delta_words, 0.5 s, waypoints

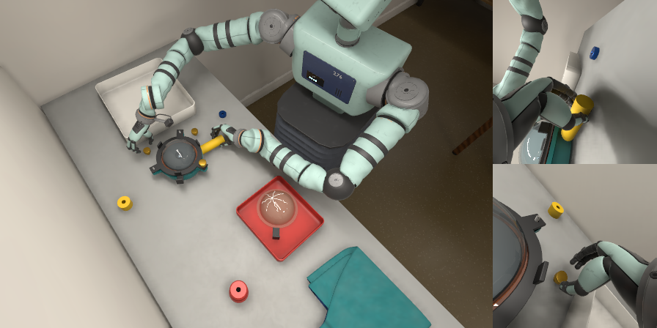R -354 925 578, 1 100 0, -78 1 -63, 36, tips 12 15 104, 18 64 105, 3 64 105. L -94 956 624, -54 84 -1, 56 35 -75, 25, tips 13 -20 104, 18 -58 105, 3 -58 105. Base. Camera 979, 1 88 48, 100 -1 0

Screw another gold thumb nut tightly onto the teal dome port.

R right 1 down 2 tipaway 0 open 1t500500500 L down 1 near 1 ccw 1 close 15t509449462i499539476m502525488 B500500500
